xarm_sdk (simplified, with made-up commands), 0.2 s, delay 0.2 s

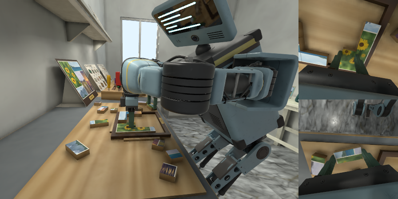R 341 -195 32, 0 1 -100, -28 96 1, 78. L 479 102 45, 1 -1 -100, -1 100 -1, 38. Base. Camera 488 651 291, -15 -96 -25, -99 14 4
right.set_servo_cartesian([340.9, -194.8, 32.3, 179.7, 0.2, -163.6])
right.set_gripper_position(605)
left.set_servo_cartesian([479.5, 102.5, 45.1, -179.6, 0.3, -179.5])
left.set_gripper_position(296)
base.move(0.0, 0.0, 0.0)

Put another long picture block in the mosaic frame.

right.set_servo_cartesian([341.0, -194.7, 32.3, 179.6, 0.2, -163.7])
right.set_gripper_position(545)
left.set_servo_cartesian([479.4, 103.0, 44.2, -179.7, 0.3, -179.5])
left.set_gripper_position(412)
base.move(0.0, 0.1, 0.0)
